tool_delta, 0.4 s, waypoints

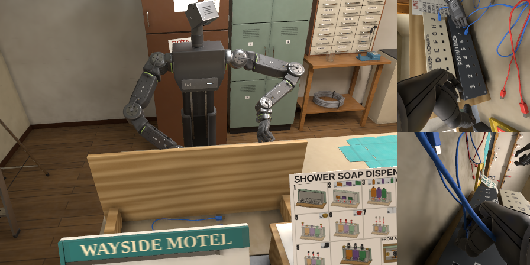R -23 951 1005, 9 61 -79, 99 1 13, 0, tips 17 32 89, 16 48 91, 6 36 62, -8 34 56, -18 33 50. L 308 830 1156, 51 68 -52, 72 0 70, 16, tips 14 -19 91, 14 -60 91, 5 -37 63, -8 -34 55, -18 -33 50. Base. Camera 1019, -2 54 84, 100 4 0

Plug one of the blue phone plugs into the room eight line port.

R496499505500500500500t499510496i501490495m500500496r500500496l501500497 L500499501500500500501t500500500i500499500m500500500r500500500l500500500 B500500500
